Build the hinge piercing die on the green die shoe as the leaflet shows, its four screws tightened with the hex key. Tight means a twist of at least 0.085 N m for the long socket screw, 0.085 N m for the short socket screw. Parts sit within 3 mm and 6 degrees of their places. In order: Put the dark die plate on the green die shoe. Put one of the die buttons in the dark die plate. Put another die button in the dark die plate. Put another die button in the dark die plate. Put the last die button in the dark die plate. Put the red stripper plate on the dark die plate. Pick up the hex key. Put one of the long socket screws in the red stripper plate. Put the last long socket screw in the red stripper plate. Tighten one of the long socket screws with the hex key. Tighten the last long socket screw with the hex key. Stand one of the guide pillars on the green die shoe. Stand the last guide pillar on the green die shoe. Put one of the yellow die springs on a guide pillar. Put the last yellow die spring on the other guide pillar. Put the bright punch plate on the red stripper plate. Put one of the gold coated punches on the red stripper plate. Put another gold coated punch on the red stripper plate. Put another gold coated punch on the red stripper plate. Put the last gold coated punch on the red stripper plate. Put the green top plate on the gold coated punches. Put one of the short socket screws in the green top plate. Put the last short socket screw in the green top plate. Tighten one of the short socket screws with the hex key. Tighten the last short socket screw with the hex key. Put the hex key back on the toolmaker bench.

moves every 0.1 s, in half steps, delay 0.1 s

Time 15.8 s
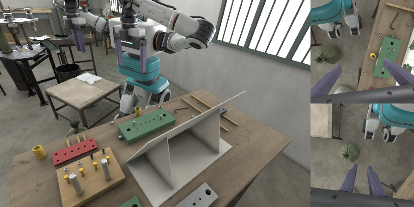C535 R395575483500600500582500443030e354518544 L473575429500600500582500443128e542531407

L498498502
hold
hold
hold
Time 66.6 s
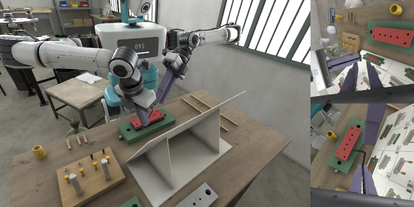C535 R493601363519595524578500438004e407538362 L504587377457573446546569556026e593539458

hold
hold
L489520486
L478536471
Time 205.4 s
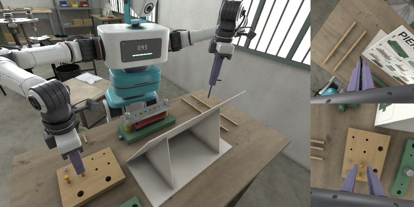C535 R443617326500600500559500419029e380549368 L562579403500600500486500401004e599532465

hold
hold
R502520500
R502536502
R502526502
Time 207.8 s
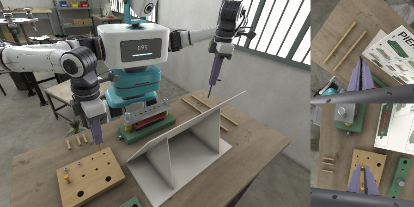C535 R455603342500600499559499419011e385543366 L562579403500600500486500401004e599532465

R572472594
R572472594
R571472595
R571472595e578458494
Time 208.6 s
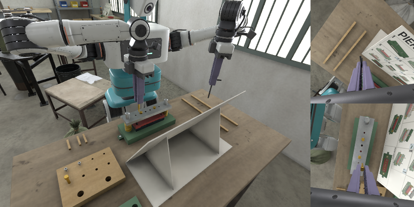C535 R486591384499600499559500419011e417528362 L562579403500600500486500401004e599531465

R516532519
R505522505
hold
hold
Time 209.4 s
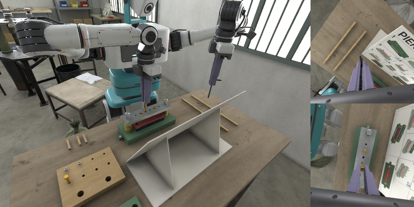C535 R492597392500600500559500419011e424529361 L562579403500600500486500401004e599532465

R500514500
hold
hold
hold
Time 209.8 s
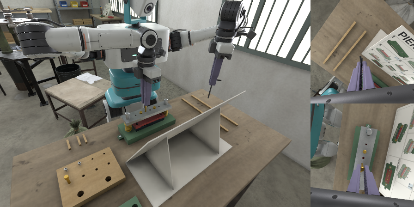C535 R492599392500600500559500419011e424530361 L562579403500600500486500401004e599532465

R500524500
R500548500
R500552500
R500542500e503514495
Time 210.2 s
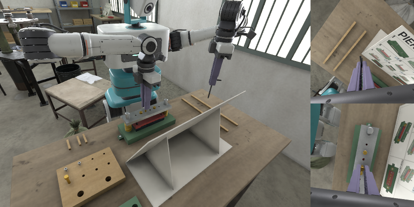C535 R492606392500600500559500419011e425533360 L562579403500600500486500401004e599532465

R500524500
hold
hold
hold
R500502500500500500518
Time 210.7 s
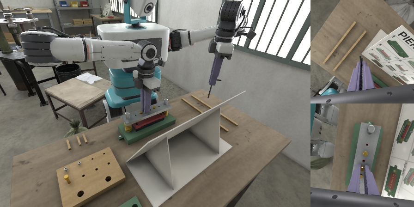C535 R492610392500600500559500419011e425534359 L562579403500600500486500401004e599531465

hold
hold
hold
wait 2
R500486500
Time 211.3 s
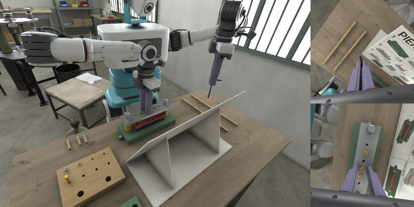C535 R492610392500600500559500419029e425535359 L562579403500600500486500401004e599532465

R498462498
R487446482
R466446458
R445460433
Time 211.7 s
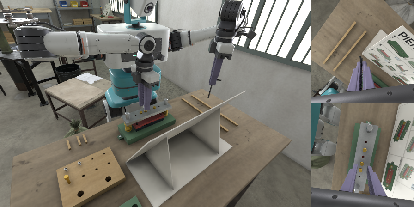C535 R490602389500600500559500419029e423532360 L563579403500600499486500401004e599531465

R429484416
R424504406e400526510
R421518405e408526517
R421524405
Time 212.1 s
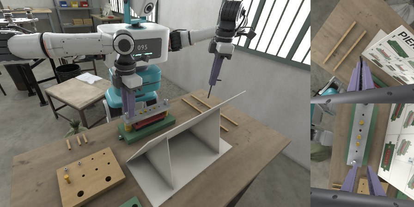C535 R475599371500600500559500419029e402535361 L562579403500600500486500401004e599532465

R421526405
R423526404
R424528406
R421528405
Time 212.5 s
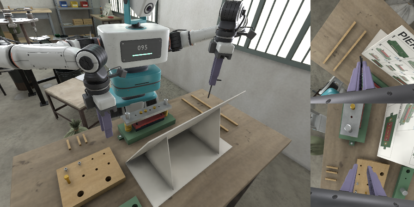C535 R458605350500600500559500419029e386543366 L562579403500600499486499401004e599532465

R421526405
R424526408498500500500e474512515
R429528412e485508509
R443528425
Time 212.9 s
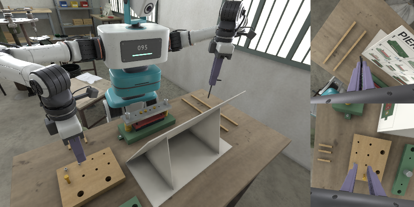C535 R441611329500600501559500419029e378547370 L562579403500600499486500401004e599532465

R463532452
R481526477
R494512491
hold
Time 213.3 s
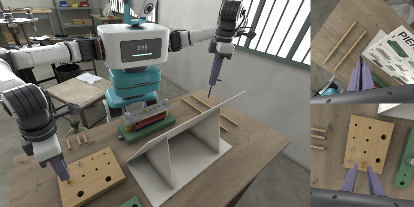C535 R433617320500600500559500419029e377550370 L562579403500600500486500401004e599532465

R502500500
hold
hold
R502518500
R504534499
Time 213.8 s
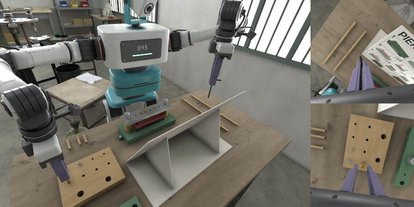C535 R433617320500600500559500419029e377550370 L562579403500600500486500401004e599532465

R502526500
R500508500
hold
hold
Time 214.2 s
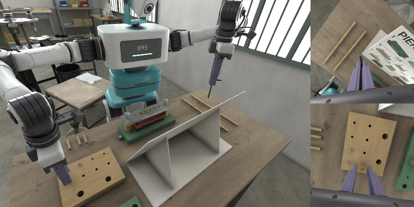C535 R434622320500600500559500419029e377551370 L562579403500600500486500401004e599532465

R500500500500500500471
hold
hold
hold
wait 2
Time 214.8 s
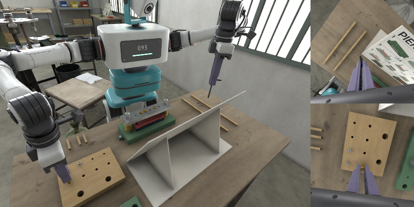C535 R434622320500600500559500419011e377551370 L562579403500600500486500401004e599532465

R500496500
R500476500
R503452504
R516438519
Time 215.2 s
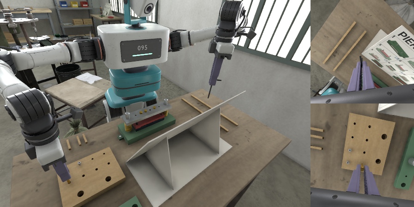C535 R434618320500600500559500419011e377551370 L562579403500600500486500401004e599532465

R534436540
R557446565
R571460584e517474493
R578470591
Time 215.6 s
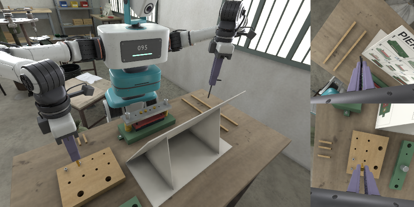C535 R441607328500600499559499419011e378547370 L562579403500600500486500401004e599532465

R578474593
R578476593
R578476593
R580474593e559464481
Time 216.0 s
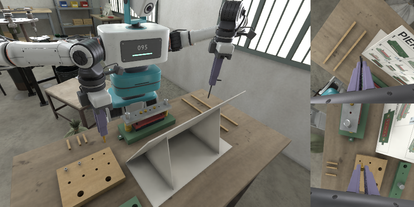C535 R460600351500600499559499419011e385542366 L562579403500600500486500401004e599532465

R580474593
R580474593
R580476593
R580476593
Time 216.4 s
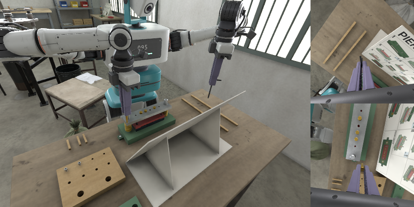C535 R477594372499600499559500419011e401534362 L562579403500600500486500401004e599532465

R578480591e594460503
R571492584
R562508572
R541524545
